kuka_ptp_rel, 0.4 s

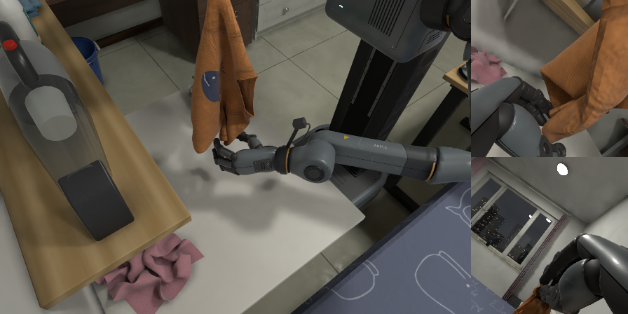R joints 100 64 -95 81 21 67 85, 553 -9 1230, -15 75 -64, -11 63 77, 0, tips 18 42 122, 24 57 124, 6 55 124, -13 51 120. L joints 21 51 -50 112 37 -9 91, 555 13 862, -1 -95 -30, -100 0 1, 35, tips 17 -21 123, 26 -72 125, 6 -73 124, -15 -71 121. Torso joints 584. Base. Camera 827 426 1496, -33 -47 -82, -81 58 0

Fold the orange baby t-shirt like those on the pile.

L: GRIP(22.0)
L: SET_thumb({thumb_x 0.1, thumb_y -3.9, thumb_z -0.4})
L: SET_index({index_x -0.7, index_y 4.0, index_z -0.9})
L: SET_middle({middle_x 0.0, middle_y 2.2, middle_z -0.2})
L: SET_ring({ring_x 0.3, ring_y 1.0, ring_z -0.5})
